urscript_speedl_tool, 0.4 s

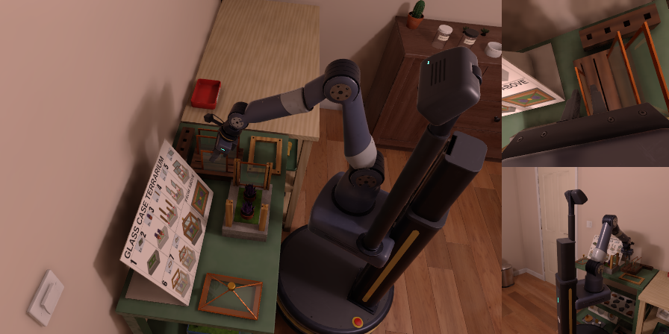R -82 1030 907, -41 91 2, 11 2 99, 22. Base. Camera 1143, 4 77 64, 100 -5 0

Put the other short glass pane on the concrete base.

speedl(in_tool([0.000, 0.000, 0.001, 0.01, 0.00, -0.02]), a=5)
rq_move(255)
set_base([0.000, 0.000, 0.000])
